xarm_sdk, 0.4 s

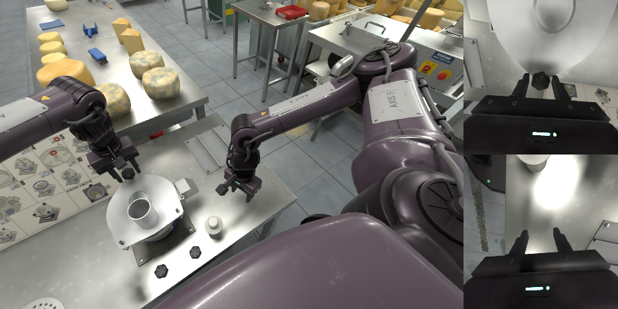R 364 -244 82, 0 0 -100, 95 30 0, 52. L 572 41 181, 0 0 -100, -8 100 0, 46. Base. Camera 120 -43 708, 51 -34 -79, -55 -84 0
right.set_servo_cartesian([363.8, -244.4, 82.3, -179.9, -0.1, 107.8])
right.set_gripper_position(400)
left.set_servo_cartesian([572.4, 41.3, 181.4, 179.9, -0.2, -175.5])
left.set_gripper_position(358)
base.move(0.0, 0.0, 0.0)

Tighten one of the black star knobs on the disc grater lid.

right.set_servo_cartesian([363.6, -244.4, 82.1, -179.9, 0.0, 107.8])
left.set_servo_cartesian([572.9, 41.6, 181.6, 179.9, -0.3, -175.6])
left.set_gripper_position(4)
base.move(0.2, 0.0, 0.0)
